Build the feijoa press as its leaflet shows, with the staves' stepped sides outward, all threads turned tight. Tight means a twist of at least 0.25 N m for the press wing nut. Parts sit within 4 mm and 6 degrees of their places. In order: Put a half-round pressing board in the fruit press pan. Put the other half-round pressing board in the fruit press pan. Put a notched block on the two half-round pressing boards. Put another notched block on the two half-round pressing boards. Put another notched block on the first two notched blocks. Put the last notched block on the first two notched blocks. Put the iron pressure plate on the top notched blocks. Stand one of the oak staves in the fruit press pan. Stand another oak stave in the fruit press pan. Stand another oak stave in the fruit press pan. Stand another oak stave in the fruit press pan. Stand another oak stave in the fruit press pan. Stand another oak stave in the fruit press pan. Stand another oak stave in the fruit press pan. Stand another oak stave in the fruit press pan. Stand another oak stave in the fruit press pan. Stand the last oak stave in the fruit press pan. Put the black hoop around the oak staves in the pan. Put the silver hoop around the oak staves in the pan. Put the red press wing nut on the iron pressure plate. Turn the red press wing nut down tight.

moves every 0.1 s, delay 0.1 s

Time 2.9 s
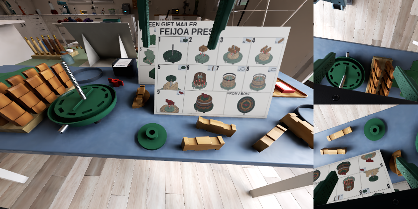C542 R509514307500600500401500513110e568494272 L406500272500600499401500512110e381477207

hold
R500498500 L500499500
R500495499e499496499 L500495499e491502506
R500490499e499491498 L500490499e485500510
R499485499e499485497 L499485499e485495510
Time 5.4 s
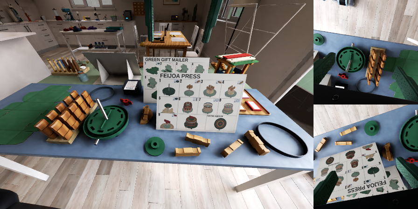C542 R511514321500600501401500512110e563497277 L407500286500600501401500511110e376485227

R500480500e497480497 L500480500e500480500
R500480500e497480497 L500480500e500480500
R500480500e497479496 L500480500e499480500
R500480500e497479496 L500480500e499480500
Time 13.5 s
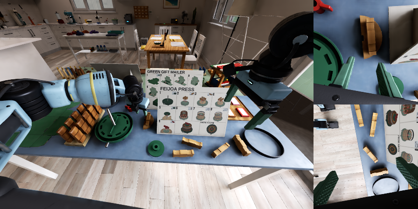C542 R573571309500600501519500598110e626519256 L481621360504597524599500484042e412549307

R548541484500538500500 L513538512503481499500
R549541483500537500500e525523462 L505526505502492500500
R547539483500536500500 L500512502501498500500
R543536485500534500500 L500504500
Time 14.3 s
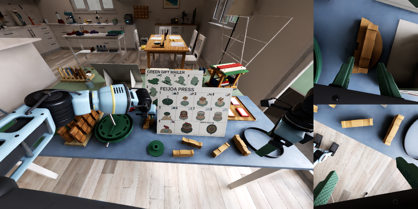C542 R602596299499600500582500558110e641536232 L484631362501597526600500496042e420556309

R500500500
hold
L500501500
L500505500
L500512499
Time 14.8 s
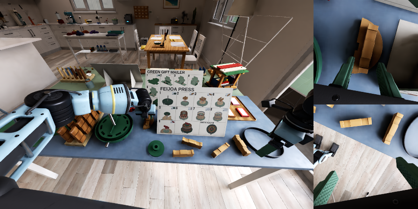C542 R602596299500600500582500558110e641536232 L483632362501597526600500496042e420556309

L500521499
L501526499
L501522499e506509500
L500515499
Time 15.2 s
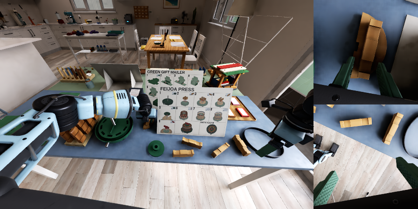C542 R602596299500600500582500558110e641536232 L484641361501597526600500496042e422561308

L500507501
L500503500
L500500500500501500500
hold
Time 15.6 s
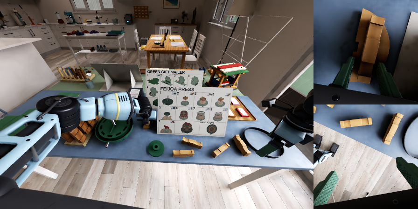C542 R602595299500600500582500558110e641536232 L484643361501597526600500495042e422562308

hold
L500500500500500500467
hold
hold
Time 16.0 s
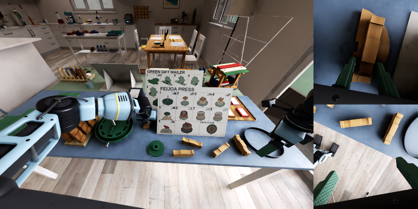C542 R602595299500600500582500558110e641536232 L484643361501597526600500495022e422562308

hold
hold
hold
L500491500
L499480499
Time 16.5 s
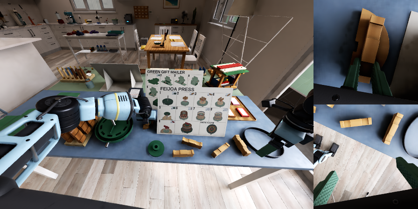C542 R602595299500600500582500558110e641536232 L484642361501597526600500495021e422561308

L493465497
L484456492
L471458485
L460468478500501500500
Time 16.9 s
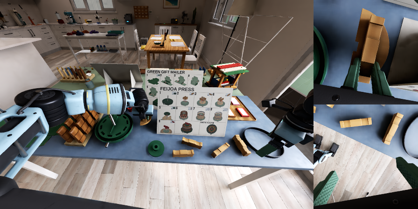C542 R602595299500600500582500558110e641536232 L477626358501596526600500495021e411552307

L451481474e447483480
L448491473
L448501477
L451508482499501501500
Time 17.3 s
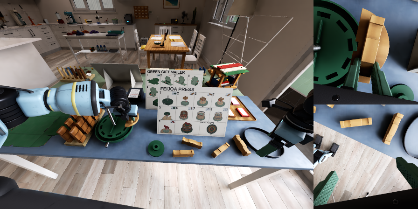C542 R602595299500600500582500558110e641536232 L456621347502596526600500495021e389547297

L463512491
L477512498500500500500
L490507501
L497503500
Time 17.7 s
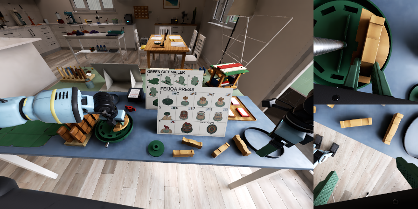C542 R602595299500600500582500558110e641536232 L445625345502597526600500494021e381549291

hold
hold
L496502500
L492505499
L488508499
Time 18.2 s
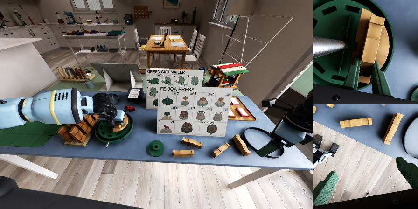C542 R602595299500600500582500558110e641536232 L443626345501597526600500494021e380550290

L488510499e494500495
L492510500
L497508500
L500505500
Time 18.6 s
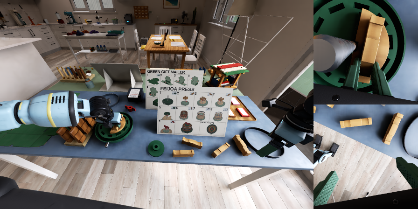C542 R602595299500600500581500558110e641536232 L439630344502597526600500494021e379550289

hold
hold
L500501500500500500510
hold
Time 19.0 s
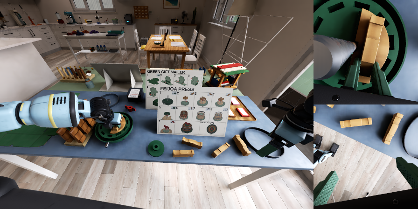C542 R602595299500600500582500558110e641536232 L439630344502597526600500494025e379550289

hold
hold
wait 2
R500489500 L500490500
R500476500 L501478497499500500500
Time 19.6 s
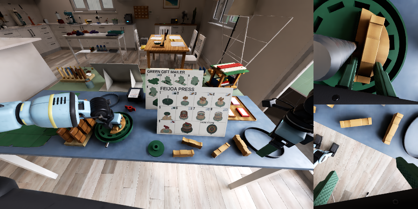C542 R602593299500600500581500558110e641536232 L439629344501597526600500494031e379550288

R500458500e497485500 L505465485492500500500
R500446500 L509460472484500501500
R500452500 L510468469482501501500
R500469499499500499500 L509483474484501501500
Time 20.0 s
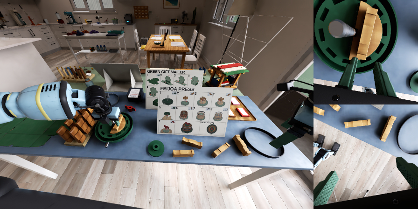C542 R602572299500600500581500558110e640530232 L443614334501600506600500493031e379544289

R500485500 L505494485490500501500
L502498495
hold
hold
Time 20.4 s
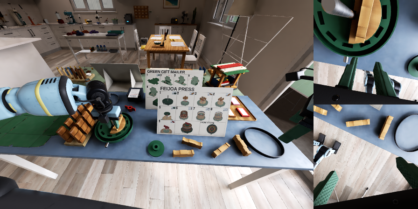C542 R602570299500600500581500558110e640528233 L444613331500600500600500494031e380543290

B501499502
B504496507
B508491514
B512485521
B516480528
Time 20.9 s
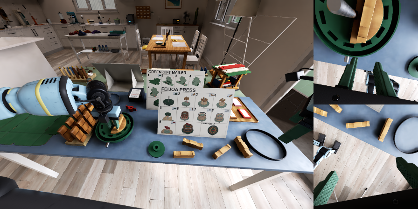C542 R602570299501600500581500558110e641528235 L444613331500600500600500494031e381543290

B520476534
B524473540
B527471545
B529468549
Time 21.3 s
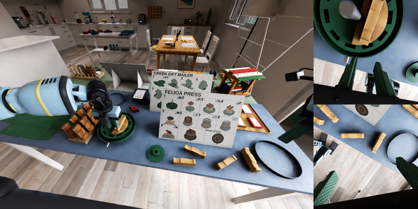C542 R602570299501600500581500558110e641528237 L444613331500600500600500494031e380543289

B531466551
B532465553
B532464554
B532464554
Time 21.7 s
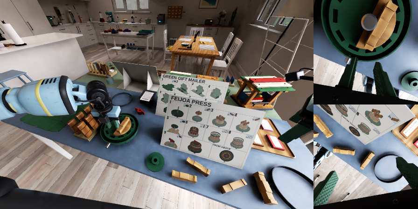C542 R602570299500600500581500558110e639528233 L444613331500600500600500494031e380543290

B532466553
B531467551
B528469548
B525471543
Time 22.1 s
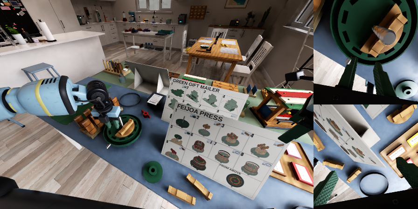C542 R602570299500600500581500558110e641528236 L444613331500600500600500494031e380543289

B522475538
B519478533
B516482527
B511487519
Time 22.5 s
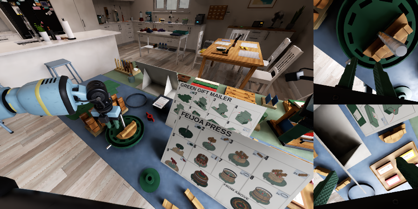C542 R602570299500600500581500558110e640528235 L444613331500600500600500494031e380543289

B507492512
hold
hold
hold
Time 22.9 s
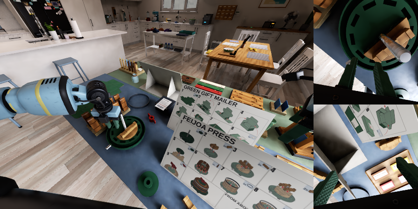C542 R602570299500600500581500558110e639528233 L444613331500600500600500494031e380543290

hold
hold
R508506497501493501460
R516513493502484501460
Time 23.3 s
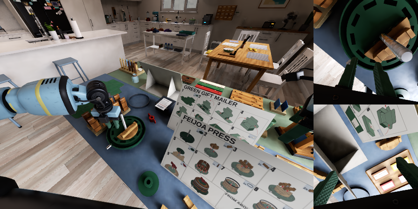C542 R603571298500600500579500561103e640529232 L444613331500600500600500494031e380543290

R527522490502474503460
R535529490503465504460
R537533494503460505468
R534533500502459506500
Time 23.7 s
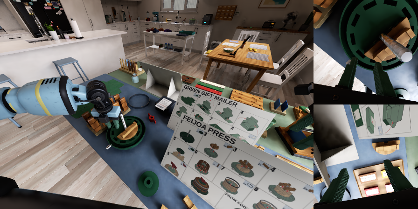C542 R614581295495600503549500587053e643539220 L444613331500600500600500494031e380543290

R531532505501459506500
R529533511500459506500
R526534517500458506500e498497523
R524538523499458506500e494495536
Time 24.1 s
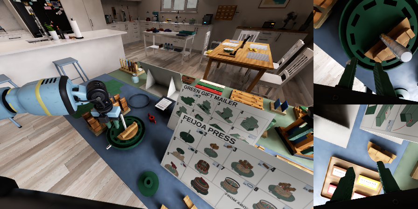C542 R629597299483598496483501598042e643540224 L444613331500600500600500494031e380543290

R522544529498458505500e488498551
R518553531498462505500
R511557528498471504500
R507556519498480502500
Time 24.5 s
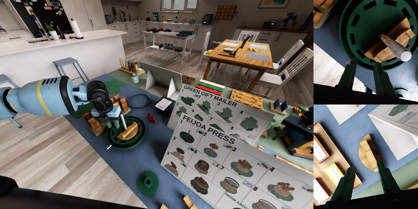C542 R637619311481597483435500576042e636544247 L444614332500600500600500494031e380543290

R503541510500489500500
R501525503
R500511501
hold
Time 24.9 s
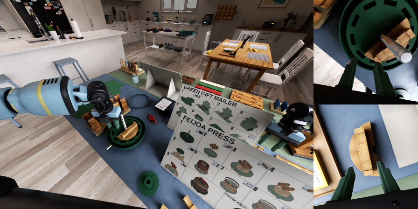C542 R638631314482597481428500569042e633550254 L444613332500600500600500494031e380543290

R499500501500500500500
hold
hold
R500505499
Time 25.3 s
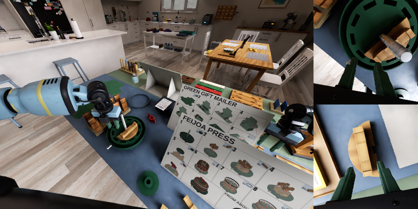C542 R637632314482597481428500569042e633550254 L444614332500600500600500494031e380543290

R500511499500501500500
R500520499
R500525500
R500522500
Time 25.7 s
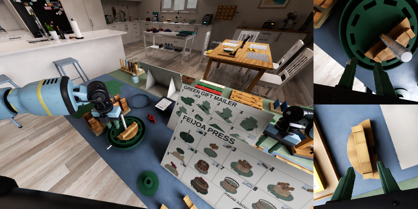C542 R637639314482597481429500570042e631554255 L444614332500600500600500494031e380543290

R500515500e497504505
R499508500
R500502500
hold
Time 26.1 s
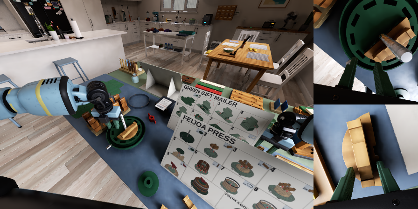C542 R637643313482597481429500570042e631554257 L444613331500600500600500494031e380543290

hold
R500500500500500500467
hold
hold
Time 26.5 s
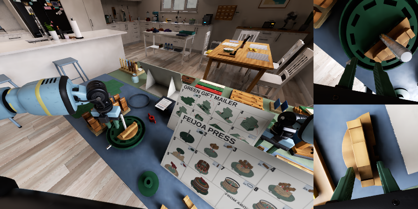C542 R637642313482597482429500570024e631554257 L444613331500600500600500494031e380543290

hold
hold
hold
R500490500 L500495500
R499478499500501500500 L500490500
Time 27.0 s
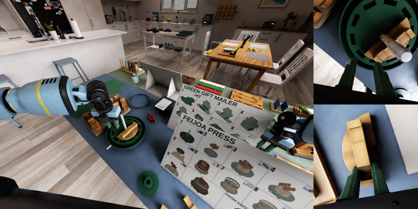C542 R637641313482597482429500570021e631554256 L444612331500600500600500494031e380543290

R497460495500503500500 L500488500
R495446490500505500500 L500490499
R491437485500509500500 L500493499
R486437480499513501500
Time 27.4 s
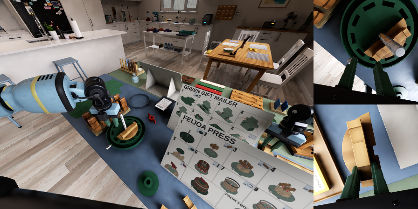C542 R635620310481597484434500576021e637544245 L444608331500600500600500494031e380541289

R481439478499518501500e513481462
R476441478499522501500
R471442482500526500500
R467443488499528500500
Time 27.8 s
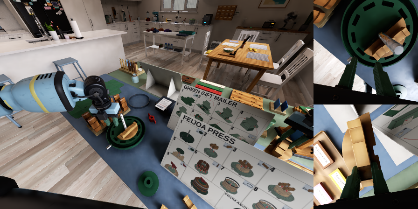C542 R627598302477597489456500590021e642539229 L444608331500600500600500494031e380542290

R465442499499529501500
R464444509500529501500
R464447518500527501500e494479514
R467453522500524501500e491475521
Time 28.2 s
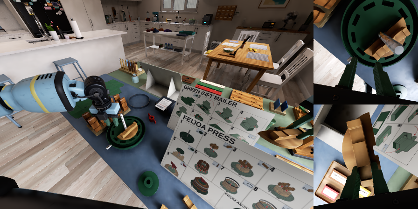C542 R610571304474597501502500600021e641533230 L444608331500600500600500494031e380541290

R476465521500518501500
R485478515500511500500
R493489508500505500500
hold
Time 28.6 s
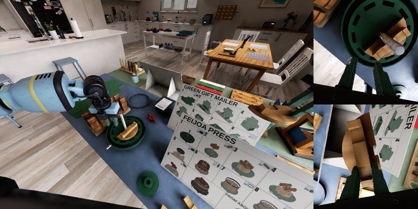C542 R603560310475597505520500598021e638526236 L444607331500600500600500494031e380541289

L500500500
hold
hold
B500502500
B500506500
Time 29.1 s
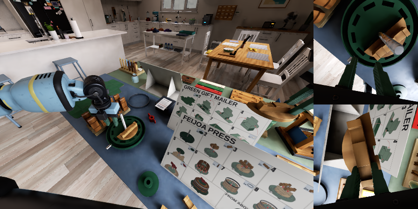C542 R603560310475597505520500598021e638526236 L444607331500600500600500494031e379541289

B500511500
B500515500
B500518500
B500522500
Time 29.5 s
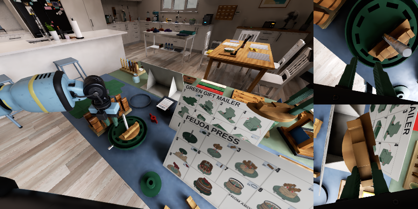C542 R603560310475597505520500598021e637526236 L444607331500600500600500494031e379541289

B500526500
B500529500
B500531500
B500533500
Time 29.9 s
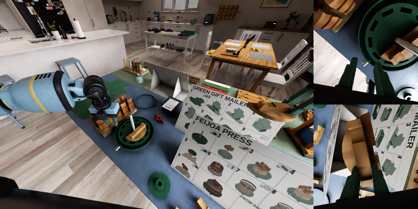C542 R603560310475597505520500598021e638526236 L444607331500600500600500494031e380541289

B500535500
B500537500
B500538500
B500539500
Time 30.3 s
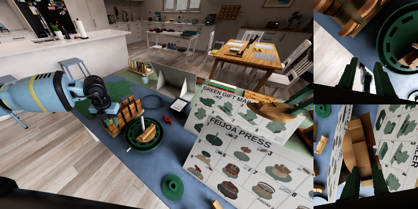C542 R603560310475597505520500598021e638526236 L444607331500600500600500494031e380541289

B500539500
B500538500
B500537500
B500536500
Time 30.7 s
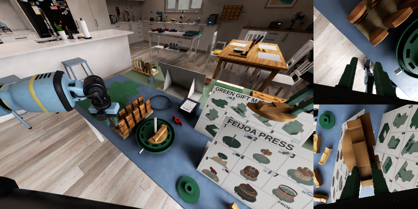C542 R603560310475597505520500598021e636526236 L444607331500600500600500494031e378541289

B500534500
B500532500
B500529500
B500526500
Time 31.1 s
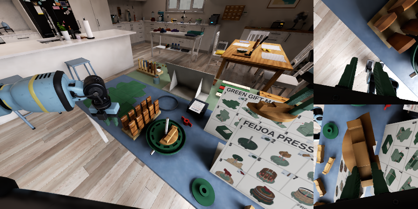C542 R603560310475597505520500598021e637526236 L444607331500600500600500494031e378541289

B500523500
B500520500
B500516500
B500511500
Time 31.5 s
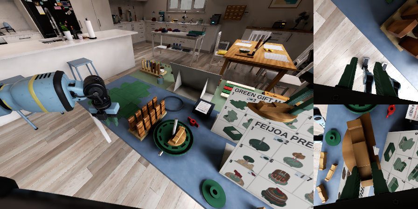C542 R603560310475597505520500598021e638526236 L444608331500600500600500494031e379541289

B500507500
hold
hold
hold
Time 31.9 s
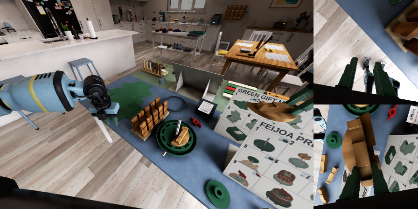C542 R603560310475597505520500598021e638526236 L444607331500600500600500494031e380541289

R492503502500505500500
R481506506500511500500
R467510511500519500500
R455514515501526500500
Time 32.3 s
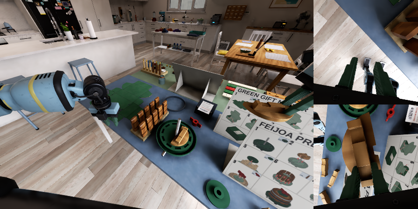C542 R598562312476597508531500595021e637525238 L444607331500600500600500494031e380541289

R448517517501530500500e488488522
R446517518501532501500e484485527
R446517518501533501500e479484532
R446517517501533501500e474484536
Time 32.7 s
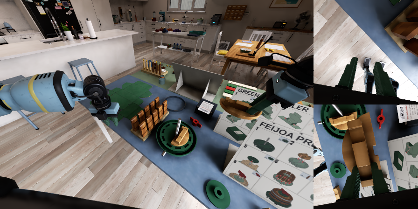C542 R573570320483597519574500567021e630519250 L444607331500600500600500494031e380541289

R446518517500532501500e468483539
R446516517501532501500e460481541
R447518517501533500500e453483542
R447517516501533500500e448487541
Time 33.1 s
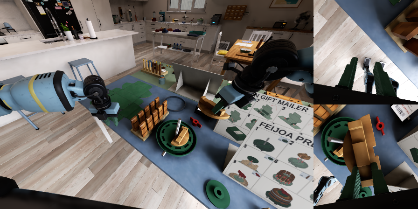C542 R553577326492597524595500531021e614512267 L444608331500600500600500494031e380541289

R447517516501532501500e443491539
R447517516501532501500e440495535
R447518515500533501500e436501532
R448520515500533500500e433507528
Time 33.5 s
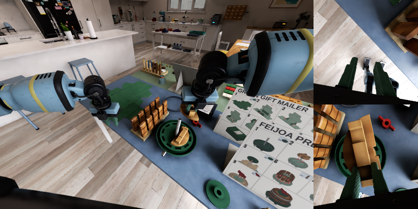C542 R530585333504597525599500483021e588510283 L444608331500600500600500494031e380541289

R452525513501531500500e436513523
R459534509501527500500e444520518
R475545503501519501500
R493554498501510501500
